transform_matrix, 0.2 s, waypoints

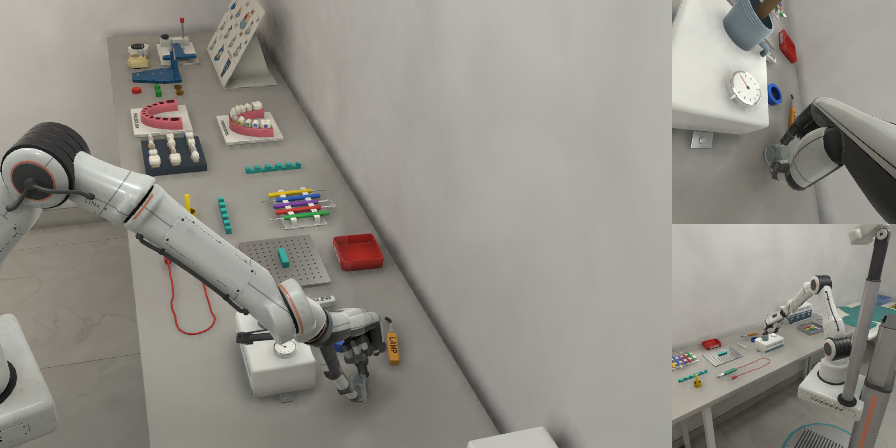R 672 -324 39, 27 -29 -92, 78 62 4, 21, tips 21 38 176, 21 97 178, 9 64 89, -14 61 79, -31 59 72. Base. Camera 40 -1182 1028, 47 71 -52, 84 -54 3
matrix: -0.556 0.785 0.273 0.672 0.730 0.618 -0.292 -0.324 -0.398 0.037 -0.917 0.039; gripper: 0.021; thumb: 0.021 0.038 0.176; index: 0.021 0.097 0.178; middle: 0.009 0.064 0.089; ring: -0.014 0.061 0.079; little: -0.031 0.059 0.072
base: 0.000 0.000 0.000

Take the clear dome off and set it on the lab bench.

matrix: -0.545 0.794 0.270 0.672 0.737 0.607 -0.297 -0.324 -0.400 0.037 -0.916 0.054; gripper: 0.024; thumb: 0.021 0.035 0.176; index: 0.021 0.098 0.178; middle: 0.009 0.063 0.093; ring: -0.014 0.060 0.081; little: -0.031 0.058 0.075
